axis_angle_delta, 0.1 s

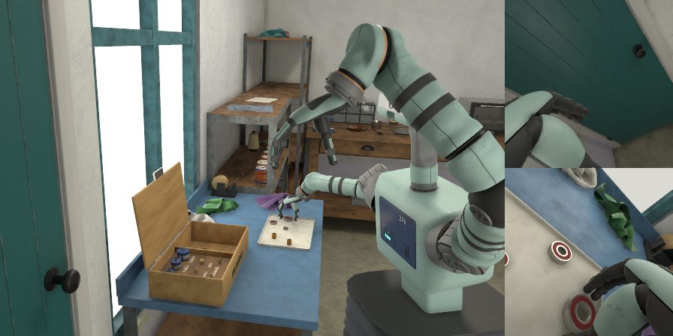R 180 -747 18, 0 0 -100, 82 -57 0, 52, tips 13 7 104, 17 72 105, 4 72 105. L 465 289 568, 0 0 -100, -100 0 0, 81, tips 13 10 103, 18 -89 104, 3 -90 105. Base. Camera 683 955 758, -19 -94 -28, -98 19 3

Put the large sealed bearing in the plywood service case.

right position: 0.0 0.0 0.0; gripper: 4.9; thumb: 0.0 0.3 0.0; index: 0.0 -0.3 0.0; middle: 0.0 -0.3 0.0
left position: 0.0 0.0 0.0; rotation: -1.00 -0.06 -0.01 0.1
base: 0.0 0.0 0.0
